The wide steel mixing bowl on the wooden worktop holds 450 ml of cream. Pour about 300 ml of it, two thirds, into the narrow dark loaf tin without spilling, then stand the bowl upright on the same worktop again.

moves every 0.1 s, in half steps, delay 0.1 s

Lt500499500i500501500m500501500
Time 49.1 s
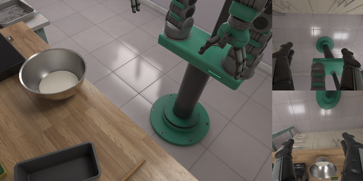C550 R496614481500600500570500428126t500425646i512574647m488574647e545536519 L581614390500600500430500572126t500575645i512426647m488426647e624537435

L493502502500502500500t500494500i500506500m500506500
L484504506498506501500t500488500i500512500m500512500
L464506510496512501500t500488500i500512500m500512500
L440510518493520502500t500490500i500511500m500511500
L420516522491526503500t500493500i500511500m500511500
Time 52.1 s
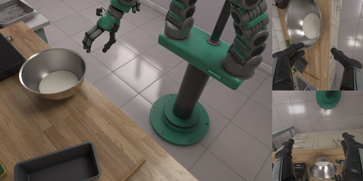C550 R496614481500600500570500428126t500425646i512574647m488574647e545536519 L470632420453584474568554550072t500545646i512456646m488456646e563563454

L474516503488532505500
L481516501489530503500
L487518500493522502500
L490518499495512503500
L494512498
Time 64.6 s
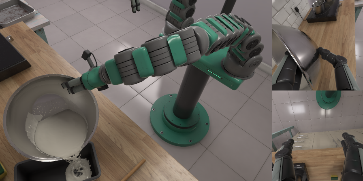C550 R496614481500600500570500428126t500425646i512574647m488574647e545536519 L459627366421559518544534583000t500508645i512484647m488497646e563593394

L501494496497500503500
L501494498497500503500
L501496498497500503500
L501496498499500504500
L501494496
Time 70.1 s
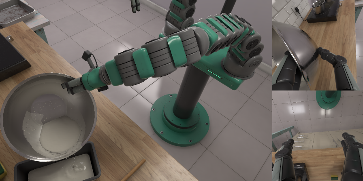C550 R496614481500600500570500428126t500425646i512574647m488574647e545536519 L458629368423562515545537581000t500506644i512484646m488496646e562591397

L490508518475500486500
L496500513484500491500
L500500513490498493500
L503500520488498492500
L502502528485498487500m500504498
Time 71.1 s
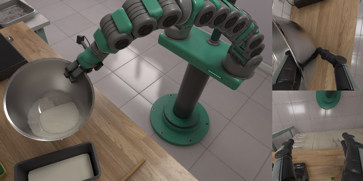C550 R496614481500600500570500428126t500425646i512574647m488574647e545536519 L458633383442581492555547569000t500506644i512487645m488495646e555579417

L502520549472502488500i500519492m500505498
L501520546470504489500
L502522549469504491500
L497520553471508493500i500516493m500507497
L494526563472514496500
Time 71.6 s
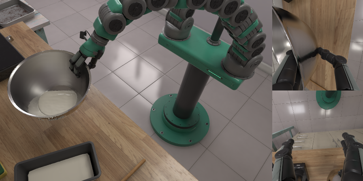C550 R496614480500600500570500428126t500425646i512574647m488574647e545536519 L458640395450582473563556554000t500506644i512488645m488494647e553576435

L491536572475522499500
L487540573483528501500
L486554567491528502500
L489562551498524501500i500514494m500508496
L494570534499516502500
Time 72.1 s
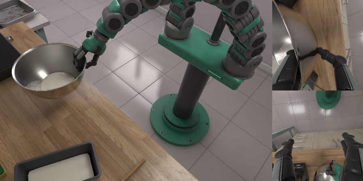C550 R496614481500600500570500428126t500425646i512574647m488574647e545536519 L455654413445580476574560531000t500506644i512490645m488493647e551579446

L497558516499508502500m500510495
L500544506
L502530501
L502522501499500502500
L500512500
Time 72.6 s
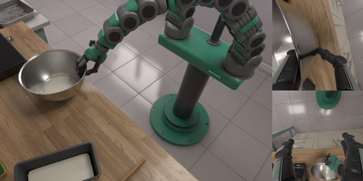C550 R496614481500600500570500428126t500425646i512574647m488574647e545536519 L454666415445581478575559529000t500506644i512490645m488493647e549584446

L500506500i500512494m500511495
L500506500499500502500
L500506500
hold
Lt500479488i500513495
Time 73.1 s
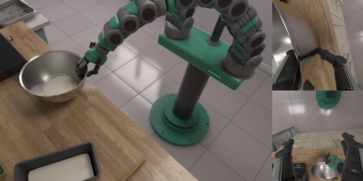C550 R496614481500600500570500428126t500425646i512574647m488574647e545536519 L455667415444580479575560529000t500505644i512489644m488492647e549585446

hold
hold
hold
Lt500480487m500513494
hold
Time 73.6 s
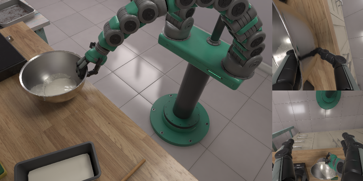C550 R496614481500600500570500428126t500425646i512574647m488574647e545536519 L455667415444580479575560529000t500505644i512489645m488492647e549585446

hold
hold
hold
hold
hold
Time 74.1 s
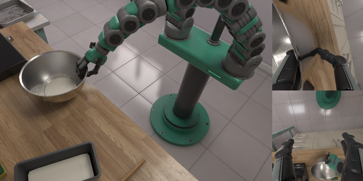C550 R496614481500600500570500428126t500425646i512574647m488574647e545536519 L455667415444580479575560529000t500505644i512489645m488492647e549585446

L500498500498500501500
hold
L500498500498500501500
Lt500480488i500513495m500514493
L500498500498500501500
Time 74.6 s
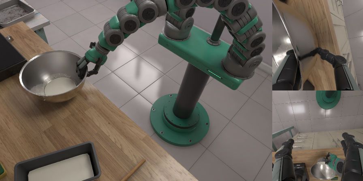C550 R496614481500600500570500428126t500425646i512574647m488574647e545536519 L455667415444580478575560529000t500505644i512489645m488492647e549585446

hold
hold
hold
L500500500502500501500t500484491i500510497m500512495
L500502500502500499500t500494497i500504499m500504498
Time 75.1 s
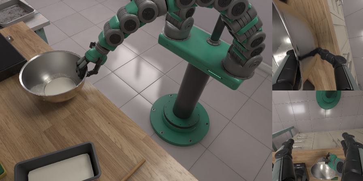C550 R496614481500600500570500428126t500425646i512574647m488574647e545536519 L455667415445580478575559529000t500505644i512489645m488492647e549585446

L498504499502500499500t500501500i500499500m500499500
Lt500501500m500499500
Lt500502500i500498500m500498500
Lt500502500i500498500m500498500
Lt500506500i500495500m500494500
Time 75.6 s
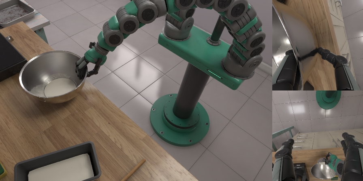C550 R496614481500600500570500428126t500425646i512574647m488574647e545536519 L454667415445581480575559530003t500508644i512486645m488490647e548585445

Lt500514500i500487500m500486499
Lt500519501i500479500m500481499
Lt500521501i500473500m500477499
Lt500520501i500478500m500481500
Lt500520500i500482500m500483500
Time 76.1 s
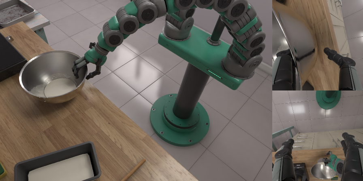C550 R496614481500600500570500428126t500425646i512574647m488574647e545536519 L454667415445581479575559530051t500531645i512460646m488467646e548585445

Lt500519500i500485500m500484500
Lt500517500i500487501m500485500
Li500492500
Li500498500
Li500502500
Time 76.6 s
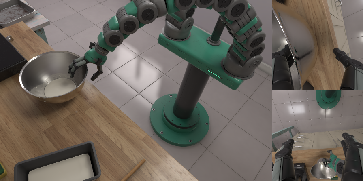C550 R496614481500600500570500428126t500425646i512574647m488574647e545536519 L454667415445581479575559530090t500553645i512444646m488448646e548585445

Li500503500
hold
hold
hold
L500498500
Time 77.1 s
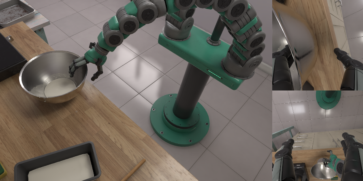C550 R496614481500600500570500428126t500425646i512574647m488574647e545536519 L454667415445581479575559530089t500554645i512447646m488448646e548585445

L502496501
L504492501
L504488501
L506480502
L509468505
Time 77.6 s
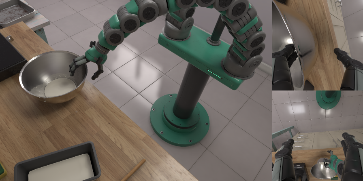C550 R496614481500600500570500428126t500425646i512574647m488574647e545536519 L455665415445581479575559529089t500554645i512447646m488448646e550583446

L515454506
L521444508
L524432509
L524426509
L524424509
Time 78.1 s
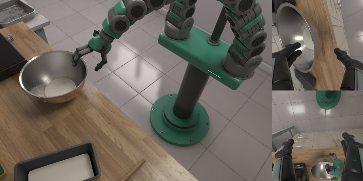C550 R496614481500600500570500428126t500425646i512574647m488574647e545536519 L461649417445581479575559529090t500554645i512447646m488448646e557573449

L524426509
L522434509
L517444507
L513460504
L512474503
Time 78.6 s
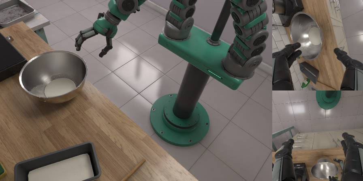C550 R496614481500600500570500428126t500425646i512574647m488574647e545536519 L466633420445581479575559529090t500554645i512447646m488448646e564564451

L506486502
hold
hold
hold
hold
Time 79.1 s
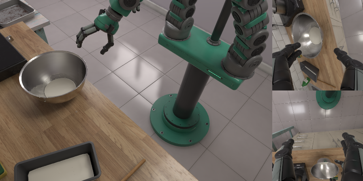C550 R496614481500600500570500428126t500425646i512574647m488574647e545536519 L467631420445581479575559530090t500554645i512447646m488448646e565563451

hold
hold
hold
hold
hold
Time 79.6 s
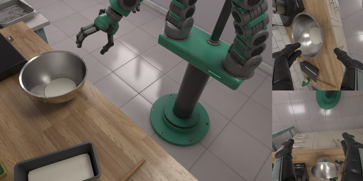C550 R496614481500600500570500428126t500425646i512574647m488574647e545536519 L467631420445581479575559530090t500554645i512447646m488448646e565563451

hold
hold
hold
hold
hold
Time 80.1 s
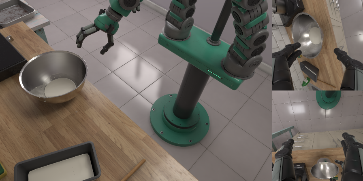C550 R496614481500600500570500428126t500425646i512574647m488574647e545536519 L467631420445581479575559530090t500554645i512447646m488448646e565563451

done
